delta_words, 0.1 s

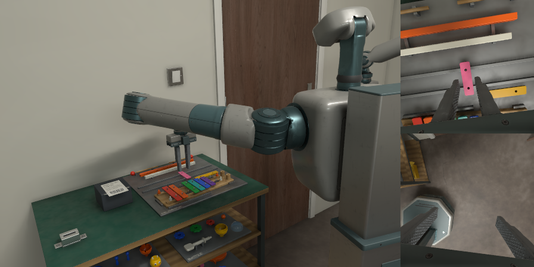R 689 389 1339, 0 100 0, 97 0 26, 128. L -109 565 1309, 0 100 0, 84 0 54, 34. Base. Camera 1421, -2 30 95, 100 6 0

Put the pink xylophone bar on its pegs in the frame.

R right 0 L down 17 tipaway 0 B500500500
